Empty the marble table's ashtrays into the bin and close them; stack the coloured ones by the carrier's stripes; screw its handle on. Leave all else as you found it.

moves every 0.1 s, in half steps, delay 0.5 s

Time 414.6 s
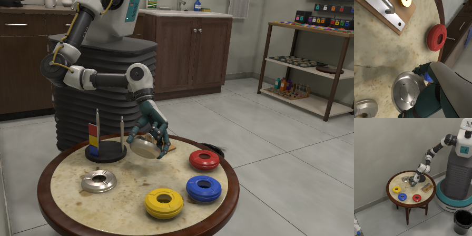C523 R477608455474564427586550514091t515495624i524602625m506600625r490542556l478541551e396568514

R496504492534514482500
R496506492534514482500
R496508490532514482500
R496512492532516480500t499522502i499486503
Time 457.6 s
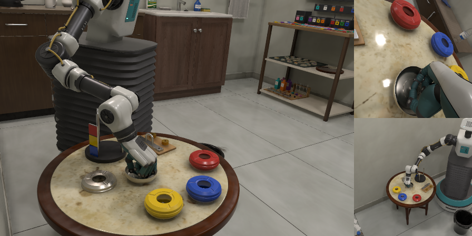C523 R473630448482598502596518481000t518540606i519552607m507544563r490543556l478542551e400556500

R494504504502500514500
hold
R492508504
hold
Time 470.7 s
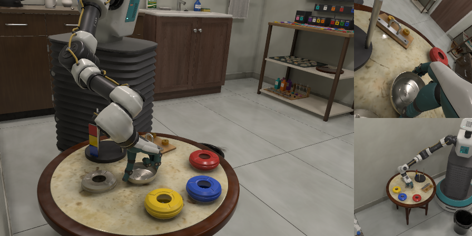C523 R475624448501600501571499570095t515489622i524600625m506599625r490540566l479539560e420553493

R498476504500522500500t501522503m500490500r500500497l500500498
R500482506500530500500
R500492506500536500500
R500496506500538498500r500501498l500501498
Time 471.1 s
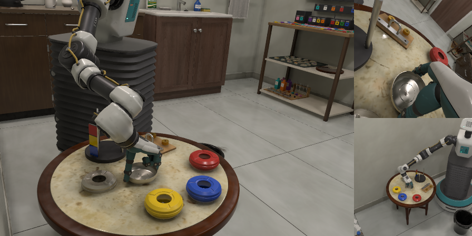C523 R475624448501600501571499570092t515494625i524601625m506600626r490540563l479539557e420553493

R500496506500538498500
R498496506500538500500
R498494506498538500500r500501498l500501499
R500496506498538500500
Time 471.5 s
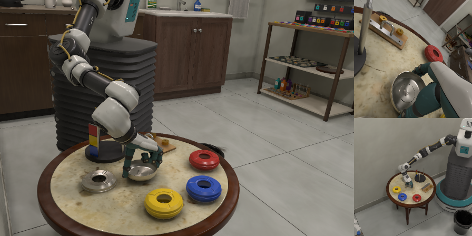C523 R474622448501600501578499562092t515493625i524600625m506599625r490540560l479540554e411551492

R500496506500536500500
R500496506500536498500r499502499
R498496506500538498500
R498496508500538500500
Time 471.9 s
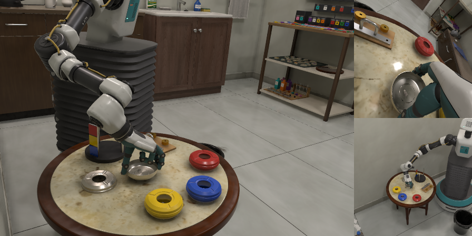C523 R475622449501600501592498539092t515493625i524600625m506599625r490541558l478541552e401547492

R500496508500538500500
R502496506500538500500
R500502506500532498500
R500510504498522498500
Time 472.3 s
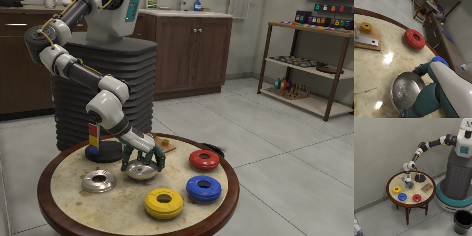C523 R475622450501600500599499510092t515493625i524600625m506599625r490542556l478542551e393542492

R498514504498512500500
R500506504500506500500
hold
hold
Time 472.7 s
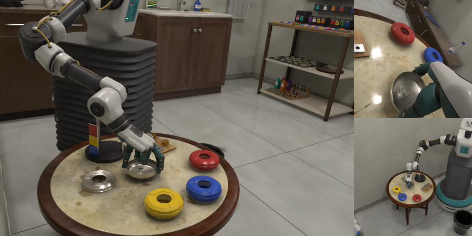C523 R475622451501600500599498486092t515493625i524600625m506599625r490543556l478542551e388541494

Rt501516503i499490502m500493501
Rt500505501i500497501m500498500
Rt500499500i500501500m500501500
Rt500497499i500502500m500503500
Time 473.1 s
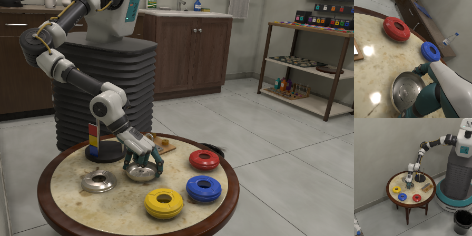C523 R475624451502600499596498472092t515493625i524600625m506599625r490543556l478542551e388546497

Rt500497499i500504499m500505500
Ri500502500
Ri500502500
Ri500502500m500502500r500498504l501498502
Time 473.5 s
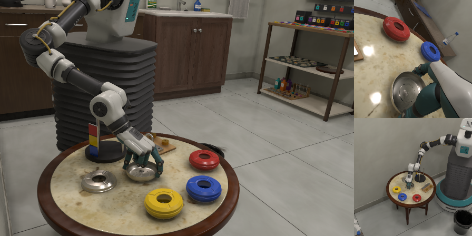C523 R475624451502600499596498472093t515492624i524601625m506600626r490543556l478542551e388546497

Rr500499503l500499503
Rt501499500r500498507l501498506
Rr500500504l500500504
hold
Rr500500502l500500502
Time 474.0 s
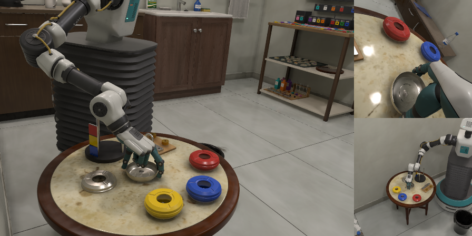C523 R475625451502600499596498472096t514489623i524605624m506605626r490543556l478542551e388546497

Rr500500502
hold
Rr500500502l501500501
hold
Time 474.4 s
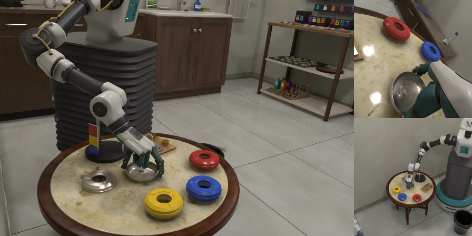C523 R475625451502600499596498472096t515488623i524606624m506606626r490541562l478540556e388546497

R498494502r500499501
R498490502r500499501l500499501
R498476502500496500500
R500464502500492500500
R500466502500480500500
R498480504500468500500
R498488504500462500500
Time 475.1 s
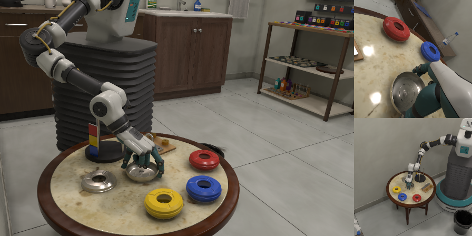C523 R475624451502600499596498472096t515488623i524606624m506606626r490541565l479540559e387546497

R500490506500462500500
R500490506500462500500
R498490506500462498500
R498490506500462498500
